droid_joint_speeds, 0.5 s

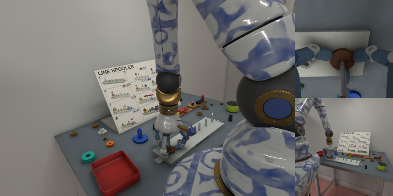R joints 14 28 -23 143 54 16 -122, 295 -153 812, 3 2 -100, 81 59 4, 35, tips 0 -29 133, 21 13 132, -19 12 132. Torso joints 529. Base. Camera 131 288 1185, 43 -83 -35, -90 -43 -8

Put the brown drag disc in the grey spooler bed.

[-0.03, -0.02, -0.04, 0.00, -0.04, 0.02, 0.04, 0.72, 0.000, -0.010, 0.002, 0.013, 0.006, 0.004, -0.012, 0.005, 0.004, 0.000, 0.000, 0.000, 0.000]
